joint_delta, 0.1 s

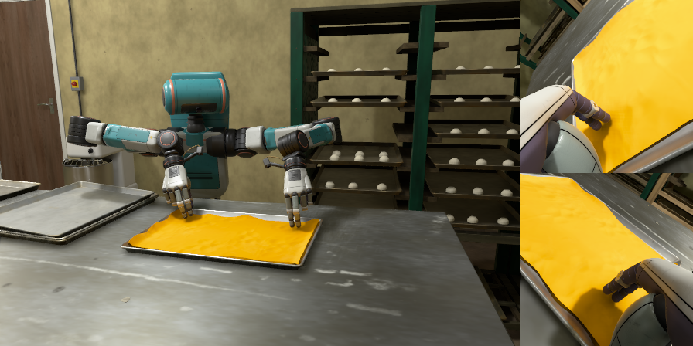R joints 118 25 -99 111 67 -65 92, 549 73 29, -3 24 -97, 99 14 0, 79, tips 15 1 122, 24 94 122, 6 95 123, -8 31 78, -18 32 70. L joints -49 111 63 99 76 -60 30, 618 396 28, 0 14 -99, -100 3 0, 75, tips 15 -2 122, 24 -92 122, 6 -93 123, -9 -31 79, -18 -32 71. Torso joints 215. Camera 1801 401 424, -97 -9 -22, -8 100 -2

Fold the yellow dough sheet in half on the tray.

R493498494502487503509501t500500500i500499500m500500500r500500499l500500501 L519504461503499522511501t500500500i500500500m501500500r500500499l500500500 T499
